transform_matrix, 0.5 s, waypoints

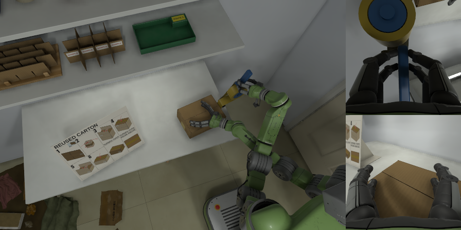R 679 167 130, 73 65 -21, 67 -74 0, 126, tips 19 -74 146, 18 74 146, -18 74 146, -18 -74 146. L 708 -87 290, 84 24 -48, -12 95 28, 15, tips 18 14 146, 18 -17 146, -18 -16 145, -18 15 146. Base. Camera 198 504 1335, 39 -15 -91, -33 -94 1
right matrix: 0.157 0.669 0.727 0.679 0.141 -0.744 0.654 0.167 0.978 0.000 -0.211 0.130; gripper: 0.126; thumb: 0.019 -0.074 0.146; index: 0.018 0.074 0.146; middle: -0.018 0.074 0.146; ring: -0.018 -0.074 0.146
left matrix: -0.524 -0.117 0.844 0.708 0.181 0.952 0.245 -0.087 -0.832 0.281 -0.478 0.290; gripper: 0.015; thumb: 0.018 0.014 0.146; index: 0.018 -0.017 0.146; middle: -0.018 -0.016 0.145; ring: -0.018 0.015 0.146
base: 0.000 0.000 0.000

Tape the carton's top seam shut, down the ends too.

right matrix: 0.171 0.674 0.719 0.677 0.153 -0.739 0.656 0.167 0.973 -0.002 -0.229 0.119; middle: -0.018 0.078 0.144; ring: -0.018 -0.078 0.145
left matrix: -0.474 -0.116 0.873 0.695 -0.215 0.977 0.013 0.021 -0.854 -0.181 -0.487 0.320; gripper: 0.001; thumb: 0.018 -0.010 0.134; index: 0.018 0.018 0.126; middle: -0.018 0.016 0.129; ring: -0.018 -0.020 0.124
